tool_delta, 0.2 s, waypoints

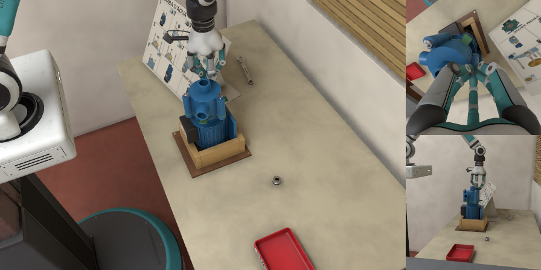R -45 698 781, -1 100 -6, 83 4 55, 11, tips 0 -14 147, 13 -4 147, 8 11 147, -7 11 146, -12 -4 147. Base. Camera 973, -6 78 62, 100 8 0

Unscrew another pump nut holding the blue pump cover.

R500500501500500448489t500505498i495499498m500497499r503499499l503502498 B500500500
